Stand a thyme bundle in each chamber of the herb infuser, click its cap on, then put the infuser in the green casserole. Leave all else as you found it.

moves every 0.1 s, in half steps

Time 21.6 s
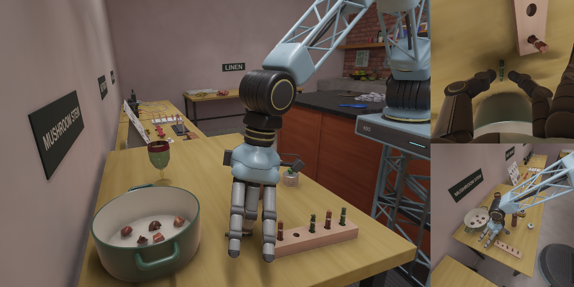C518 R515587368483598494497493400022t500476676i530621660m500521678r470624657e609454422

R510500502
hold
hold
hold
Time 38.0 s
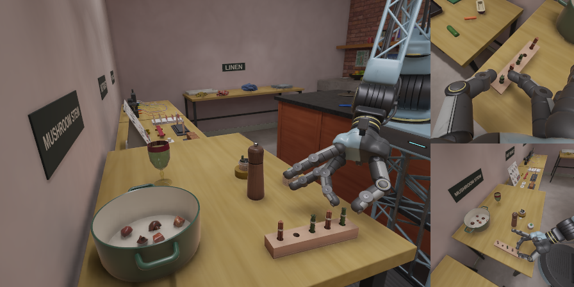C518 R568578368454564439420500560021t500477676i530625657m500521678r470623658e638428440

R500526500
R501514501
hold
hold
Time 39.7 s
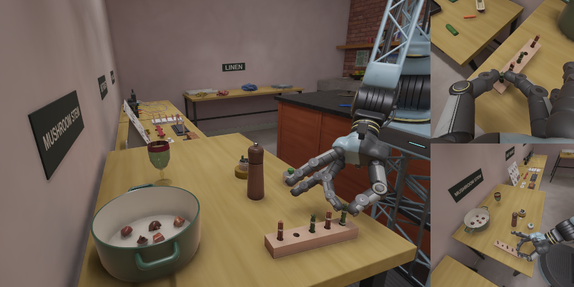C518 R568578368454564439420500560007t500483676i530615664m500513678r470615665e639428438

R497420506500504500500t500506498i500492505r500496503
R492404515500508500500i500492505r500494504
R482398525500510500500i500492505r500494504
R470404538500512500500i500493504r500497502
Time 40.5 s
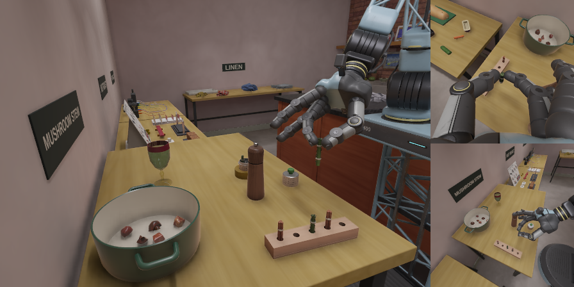C518 R555545382445564446430500571007t500484676i530600673m500514679r470606671e658416465

R430468575500518500500
R431476579500520500500r500497501
R437482588501520501500
R444488592501520501500r500497501
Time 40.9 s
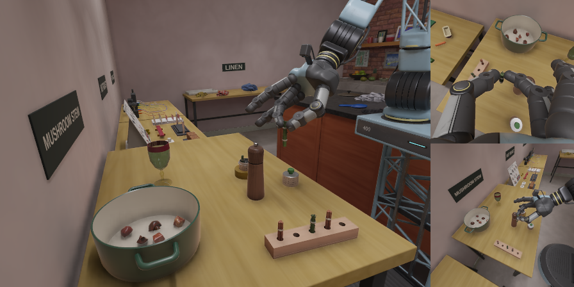C518 R541540398439564454440500580007t500484676i530600673m500514679r470603672e658416470

R455494596500518500500r500497502
R462500600500520500500
R470508603500520500500
R479516604500518500500
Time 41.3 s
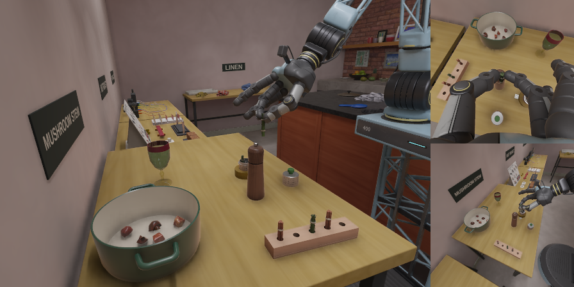C518 R533540419433564462451501587007t500484676i530600673m500514679r470600674e658415473

R480530602500518500500
R482544595501516501500
R482564581503516500500
R483580564501514499500
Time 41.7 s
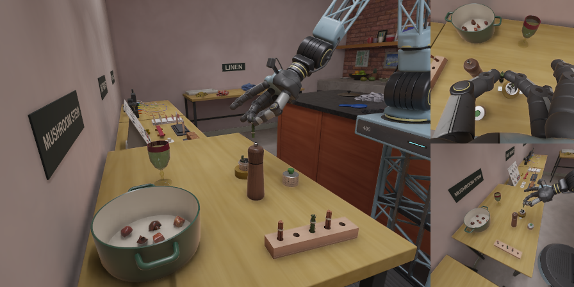C518 R530546437430564469460500592007t500484676i530600673m500514679r470600674e653416471

R485586543500512500500e422524460
R492580527500510500500
R495560513501508501500
R500540503
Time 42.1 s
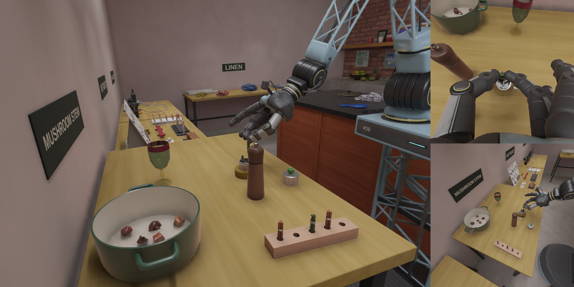C518 R527564445427564475468500595007t500484676i530600673m500514679r470600674e639421463

R500522500500502500500
R501508501
hold
hold
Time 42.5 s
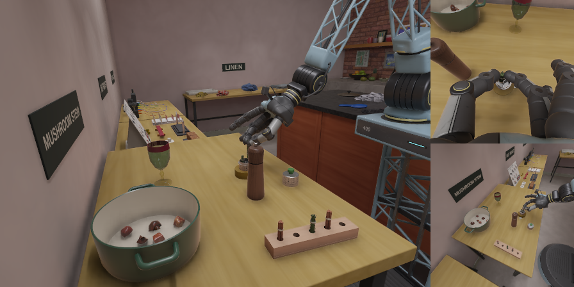C518 R527567445427564476469500595007t500484676i530600673m500514679r470600674e636423461

R499504499
R497510497
R497518497
R497524497
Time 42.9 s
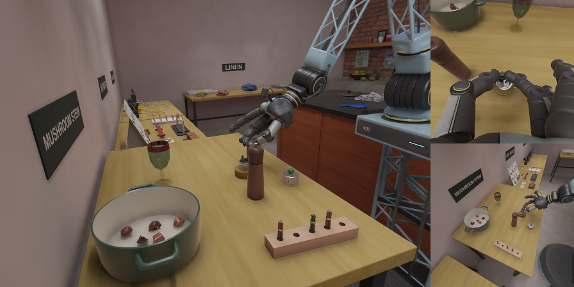C518 R527568445427564476469500595007t500484676i530600673m500514679r470600674e634424460

R501534499
R503540497
R503540497
R501534499
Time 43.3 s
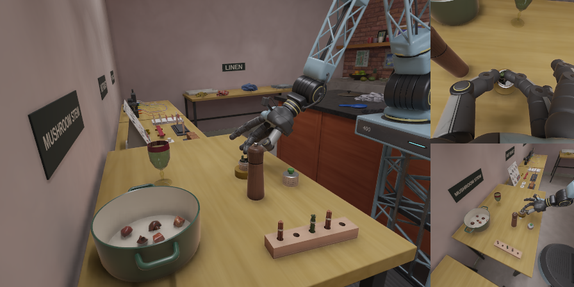C518 R527576444427564476469500595007t500484676i530600673m500514679r470600674e627427455

R500526500
R500516500
hold
hold
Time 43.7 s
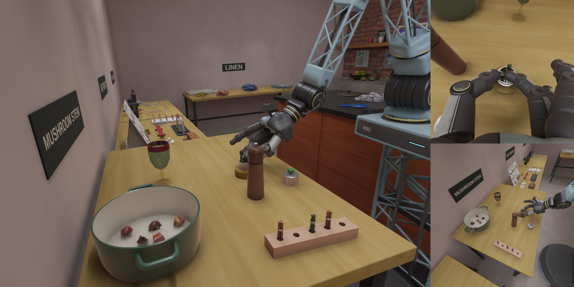C518 R527580444427564476469500595007t500484676i530600673m500514679r470600674e623430453

hold
hold
Rt500504498m500493497
Rt500501499m500498499
Rt500499500m500501500
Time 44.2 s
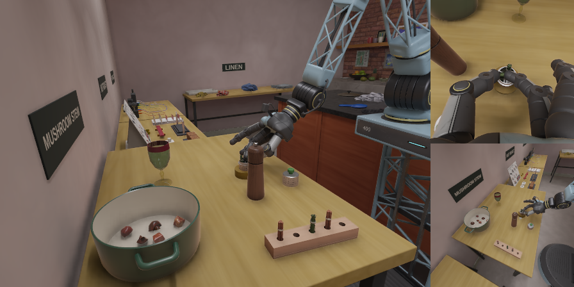C518 R527580444427564476469500595007t500484676i530600673m500514678r470600674e624430453

hold
Rt500499500m500501500
Rt500499500m500501500
Rt500497500m500503500
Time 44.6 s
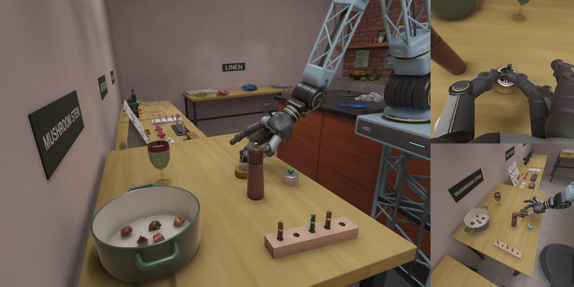C518 R527580444427564476469500595011t500482676i530600673m500516679r470600674e624430453

Rt500496500m500504500
Rt500497500m500503500
Rt500499500
R500498500
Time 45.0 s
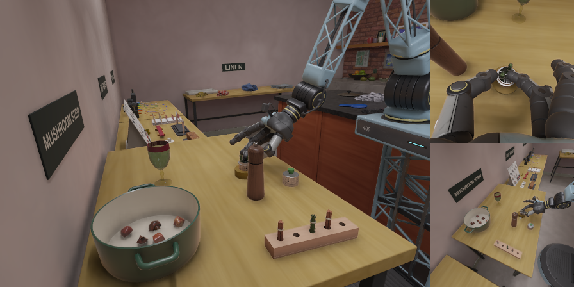C518 R527580444427564476469500595017t500479676i530600673m500519679r470600674e624430453

R500490500
R500476500i500503498r500503498
R501452499500498500500i500513493r500514492
R503430494t500499500i500515491r500516490
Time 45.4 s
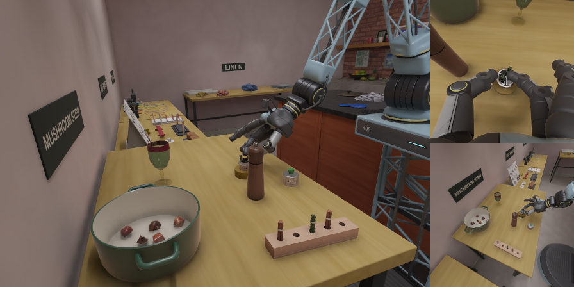C518 R527577444427564476469500595017t500479676i530601673m500519679r470601673e628427455

R505412479500494500500t500498499i500515490m500502499r500515490
R512408459500492500500i500513490
R517414438500490500500t500499500i500510492r500506495
R523426425500490500500r500505496
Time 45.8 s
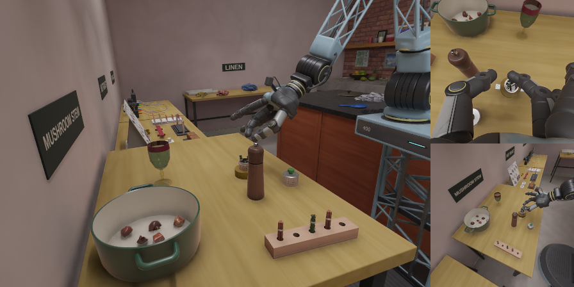C518 R529560439428564473465500593020t500478676i530620661m500520678r470618663e646419464

R525440412500488500500r500505496
R525452406500486500500i500502499
R526462401500486500500r500504496
R528470398500486500500r500503497
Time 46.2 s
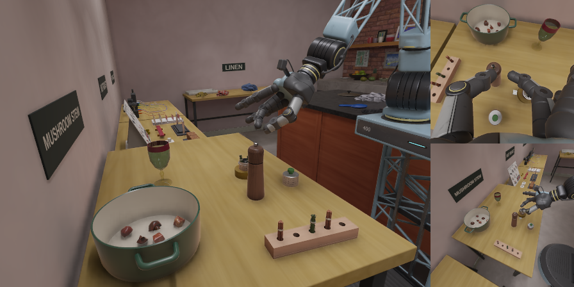C518 R534548420431564467457500590021t500477676i530625657m500521678r470622659e655416467

R528478401500486500500
R527484405500486500500
R525488406500486500500
R527494405499486499500
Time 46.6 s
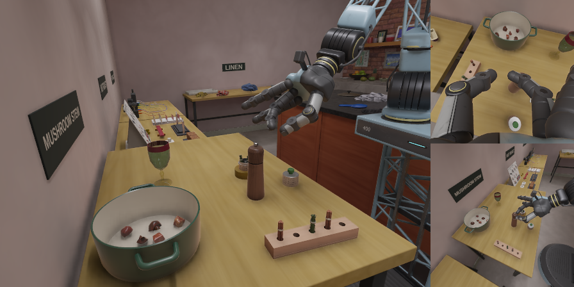C518 R540543398435564460447499585021t500477676i530625657m500521678r470625657e658416463

R527504402499486499500
R528516401500486500500
R528534404499486501500e493518422
R527554408499486501500e493526403
